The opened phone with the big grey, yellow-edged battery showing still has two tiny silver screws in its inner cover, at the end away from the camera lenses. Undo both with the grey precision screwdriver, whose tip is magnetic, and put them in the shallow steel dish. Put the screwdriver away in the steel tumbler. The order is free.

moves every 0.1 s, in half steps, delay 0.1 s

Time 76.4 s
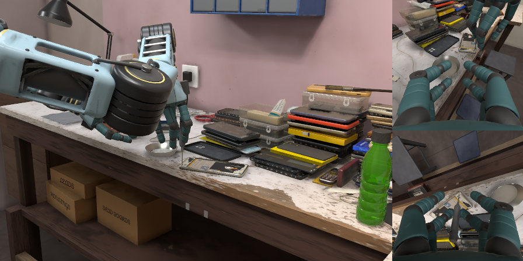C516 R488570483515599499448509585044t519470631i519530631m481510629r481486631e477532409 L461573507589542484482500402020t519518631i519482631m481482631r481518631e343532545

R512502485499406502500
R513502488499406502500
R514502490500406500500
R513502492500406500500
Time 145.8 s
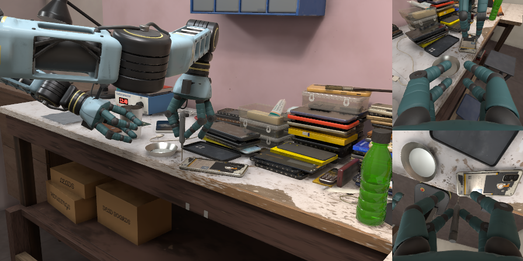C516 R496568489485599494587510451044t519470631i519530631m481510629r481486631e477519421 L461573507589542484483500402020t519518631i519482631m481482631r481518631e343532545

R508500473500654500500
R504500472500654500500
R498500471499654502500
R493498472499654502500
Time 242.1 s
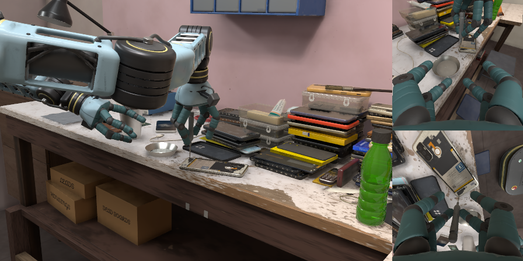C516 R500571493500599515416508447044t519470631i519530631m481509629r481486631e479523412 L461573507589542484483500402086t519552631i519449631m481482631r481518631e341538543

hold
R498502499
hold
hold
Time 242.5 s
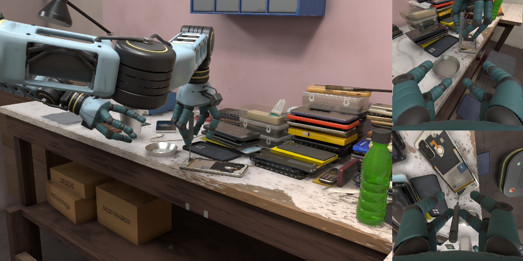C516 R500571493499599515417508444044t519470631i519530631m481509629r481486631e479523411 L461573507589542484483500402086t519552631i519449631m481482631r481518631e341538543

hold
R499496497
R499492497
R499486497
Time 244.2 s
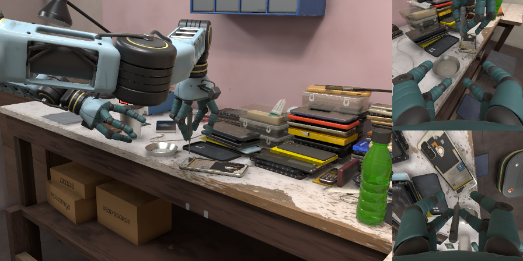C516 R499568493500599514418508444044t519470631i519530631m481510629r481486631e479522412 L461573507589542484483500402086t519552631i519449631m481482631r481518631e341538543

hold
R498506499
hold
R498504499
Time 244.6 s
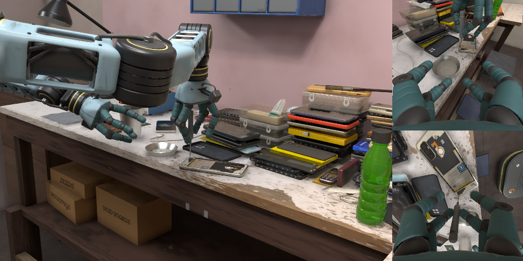C516 R500570493500599514418508444044t519470631i519530631m481510629r481486631e479522412 L461573507589542484483500402086t519552631i519449631m481482631r481518631e341538543

R498506499
hold
hold
hold
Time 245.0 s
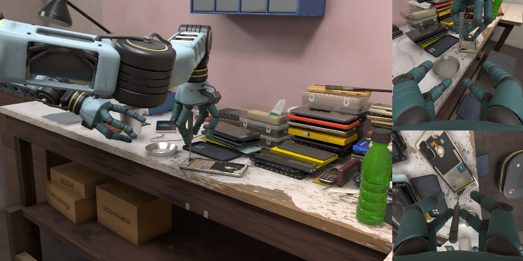C516 R500570493500599514418508444044t519470631i519530631m481510629r481486631e479523412 L461573507589542484483500402086t519552631i519449631m481482631r481518631e341538543

R498498499
R498494499
hold
R496494499
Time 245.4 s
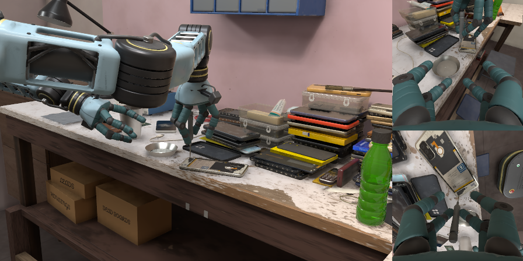C516 R500570493500599514418508444044t519470631i519530631m481510629r481486631e479523412 L461573507589542484483500402086t519552631i519449631m481482631r481518631e341538543

R496496499
R496498499
R498502499
R498506499
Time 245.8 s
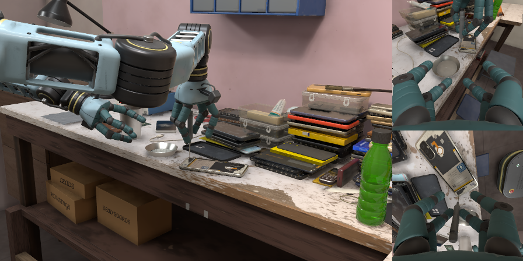C516 R499570493500599514418508444044t519470631i519530631m481510629r481486631e479522412 L461573507589542484483500402086t519552631i519449631m481482631r481518631e341538543

R498506499
hold
hold
R500502500500488500500
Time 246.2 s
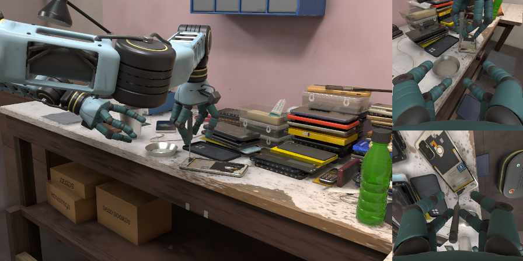C516 R499570493500599514418508444044t519470631i519530631m481510629r481486631e479523412 L461573507589542484483500402086t519552631i519449631m481482631r481518631e341538543

R504502501498476499500
R506502502498460499500
R505502504498454499500
R504502501500462500500
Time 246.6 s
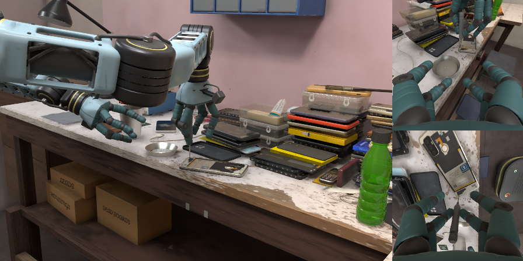C516 R500570494498599513425508434044t519470631i519530631m481510629r481486631e479522413 L461573507589542484483500402086t519552631i519449631m481482631r481518631e341538543

hold
hold
hold
hold
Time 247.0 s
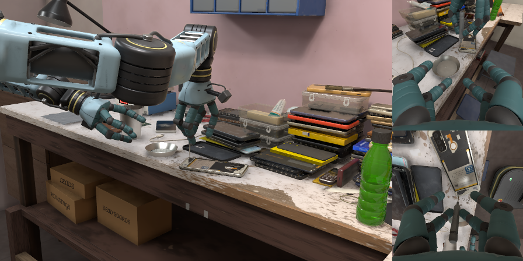C516 R500570494497599513435508425044t519470631i519530631m481510629r481486631e479522414 L461573507589542484483500402086t519552631i519449631m481482631r481518631e341538543

hold
R502502501498488499500
R503502503498476499500
R504502506498458499500
R504502506500444500500
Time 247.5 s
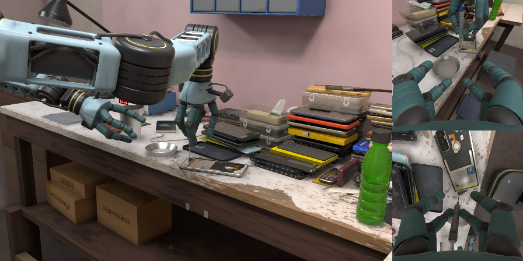C516 R501570494496599513438508422044t519470631i519530631m481510629r481486631e478522415 L461573507589542484483500402086t519552631i519449631m481482631r481518631e341538543

R506502506500440500500
R504502506500444500500
R502502505500460500500
hold
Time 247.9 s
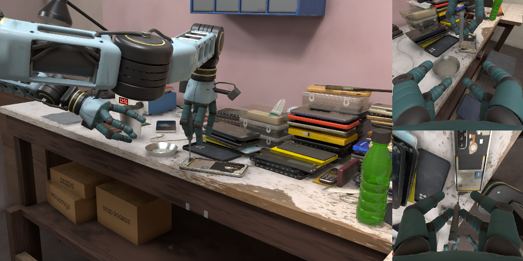C516 R501570496492599511467507406044t519470631i519530631m481510629r481486631e478521418 L461573507589542484483500402086t519552631i519449631m481482631r481518631e341538543

hold
hold
hold
hold
R500502500501490498500
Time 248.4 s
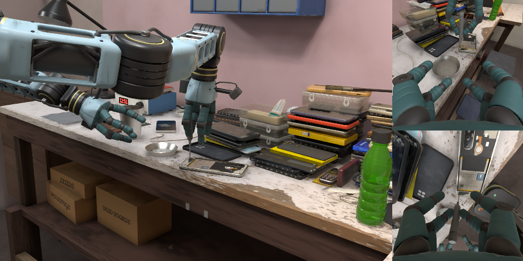C516 R501570496491599510473507404044t519470631i519530631m481510629r481486631e477521419 L461573507589542484483500402086t519552631i519449631m481482631r481518631e341538543

R502502501501478498500
R501502503501462498500
R502502507498450499500
R501502509498442499500
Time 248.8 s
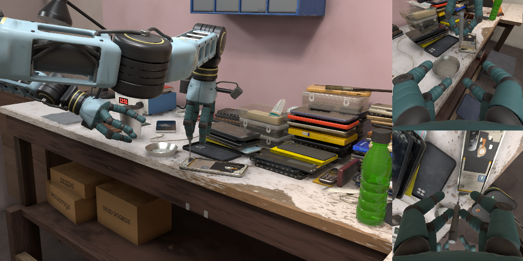C516 R502570496491599510479508403044t519470631i519530631m481510629r481486631e477521420 L461573507589542484483500402086t519552631i519449631m481482631r481518631e341538543

R498502510498440499500
R499502508501440498500
R497502508501442498500
R497502508501446498500
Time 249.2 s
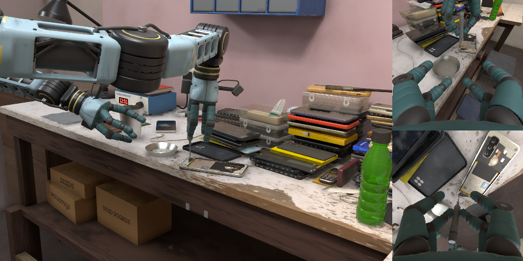C516 R502570498488599506512507401044t519470631i519530631m481510629r481486631e475519425 L461573507589542484483500402086t519552631i519449631m481482631r481518631e341538543

R498500506500452500500
R499500504500466500500
hold
R498500499
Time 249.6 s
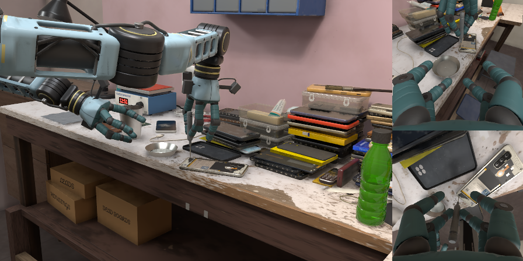C516 R502571499487599503538508408044t519470631i519530631m481510629r481486631e473518429 L461573507589542484483500402086t519552631i519449631m481482631r481518631e341538543

hold
hold
hold
R499496497
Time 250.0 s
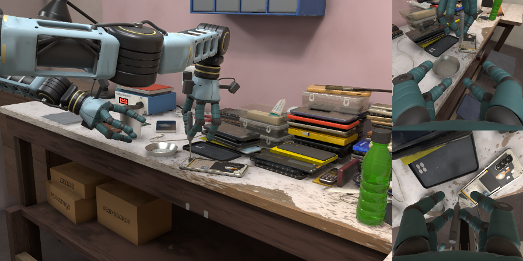C516 R502571499487599502541507409044t519470631i519530631m481510629r481486631e473518430 L461573507589542484483500402086t519552631i519449631m481482631r481518631e341538543

R499492497
R499488497
R498486499500502500500
R498486495500520500500
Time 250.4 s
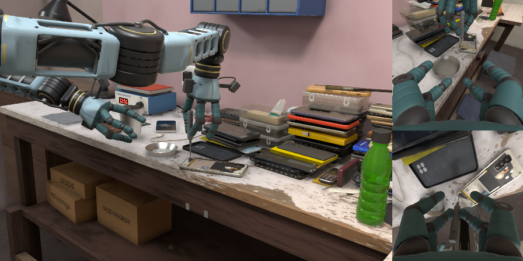C516 R502570499487599502541507409044t519470631i519530631m481510629r481486631e473518430 L461573507589542484483500402086t519552631i519449631m481482631r481518631e341538543

R498490493500544500500
R498494487501578498500
R495498483500606500500
R492498480500626500500
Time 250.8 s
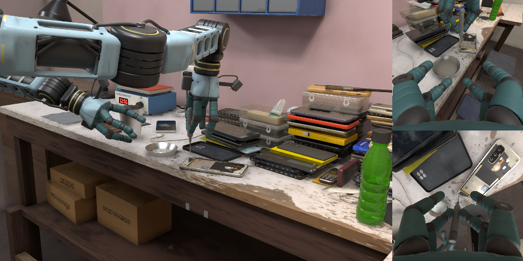C516 R502568498488599505517507402044t519470631i519530631m481510629r481486631e475518427 L461573507589542484482500402086t519552631i519449631m481482631r481518631e341538543

R488498481502636501500
R485498482502638501500
R482500485500640500500
R479500488499640502500
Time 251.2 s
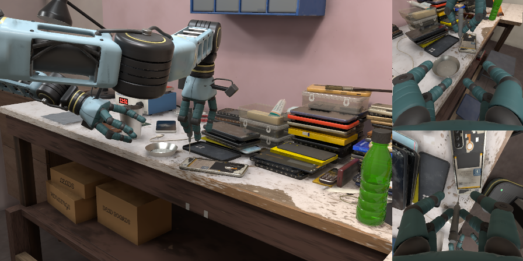C516 R501568495495599512448508415044t519470631i519530631m481510629r481486631e478520417 L461573507589542484482500402086t519552631i519449631m481482631r481518631e341538543

R476500491499640502500
R474500497502638501500
R474498501502638501500
R475500506502640501500
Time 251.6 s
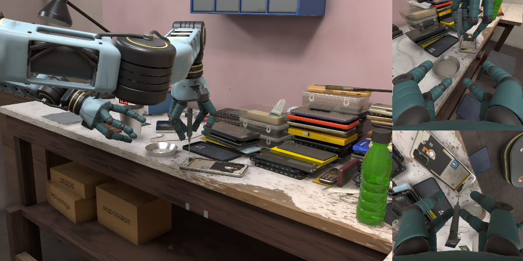C516 R498569494503599513407508464044t519470631i519530631m481510629r481486631e479522413 L461573507589542484482500402086t519552631i519449631m481482631r481518631e341538543

R475500510500640500500
R476500513500640500500
R477500517500638500500
R480500520500638500500
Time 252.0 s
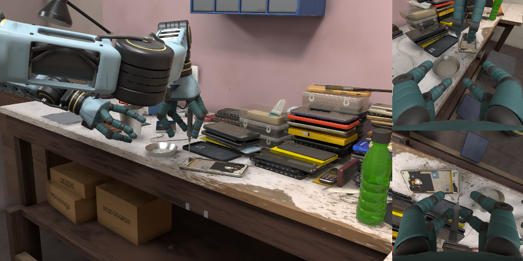C516 R494569496512599506411508545044t519470631i519530631m481510629r481486631e478523416 L461573507589542484483500402086t519552631i519449631m481482631r481518631e341538543

R484500522500636500500
R488500521500618500500
R492498516501596498500
R494500511501560498500
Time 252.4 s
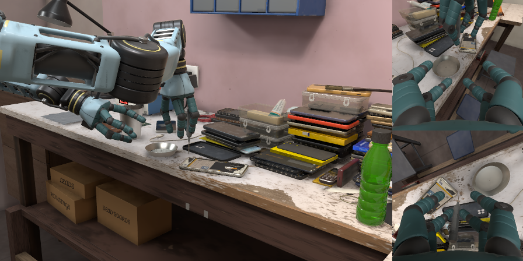C516 R492569499513599498455508589044t519470631i519530631m481510629r481486631e475523424 L461573507589542484483500402086t519552631i519449631m481482631r481518631e341538543

R496500505501532498500
R497500501
hold
hold
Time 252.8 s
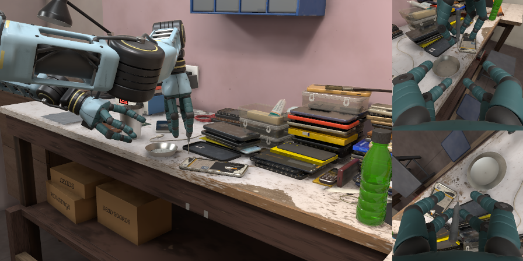C516 R492569500513599494480508598044t519470631i519530631m481510629r481486631e473524428 L461573507589542484483500402086t519552631i519449631m481482631r481518631e341538543

hold
R502498490
R502500482
R504500478
R503502480
hold
